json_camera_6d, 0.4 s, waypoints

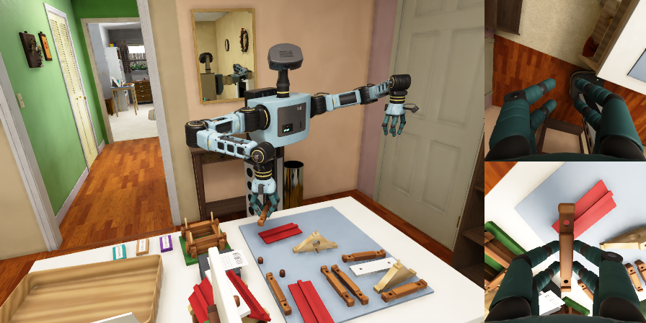R 82 178 1029, 6 93 35, 95 5 -30, 13, tips 18 -13 130, 19 16 131, -19 16 131, -19 -13 131. L 692 -136 1300, 5 93 36, -80 25 -54, 27, tips 19 22 131, 19 -22 131, -19 -22 131, -19 22 131. Base. Camera 674, -5 -93 -36
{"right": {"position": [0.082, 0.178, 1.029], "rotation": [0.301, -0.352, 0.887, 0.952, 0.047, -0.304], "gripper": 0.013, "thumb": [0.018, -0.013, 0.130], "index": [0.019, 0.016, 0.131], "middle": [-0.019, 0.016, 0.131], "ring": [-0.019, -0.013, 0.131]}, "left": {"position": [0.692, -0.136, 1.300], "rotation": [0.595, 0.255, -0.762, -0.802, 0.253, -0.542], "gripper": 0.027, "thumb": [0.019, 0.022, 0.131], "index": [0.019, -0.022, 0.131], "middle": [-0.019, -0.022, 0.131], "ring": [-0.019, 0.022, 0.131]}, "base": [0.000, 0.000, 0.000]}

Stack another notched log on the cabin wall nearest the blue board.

{"right": {"position": [-0.085, 0.184, 1.029], "rotation": [-0.228, -0.332, 0.915, 0.972, -0.133, 0.194], "gripper": 0.001, "thumb": [0.018, 0.015, 0.113], "index": [0.019, -0.027, 0.096], "middle": [-0.019, -0.028, 0.096], "ring": [-0.019, 0.029, 0.097]}, "left": {"position": [0.691, -0.136, 1.300], "rotation": [0.595, 0.255, -0.762, -0.802, 0.253, -0.542], "gripper": 0.027, "thumb": [0.019, 0.022, 0.131], "index": [0.019, -0.022, 0.131], "middle": [-0.019, -0.022, 0.131], "ring": [-0.019, 0.022, 0.131]}, "base": [0.000, 0.000, 0.000]}
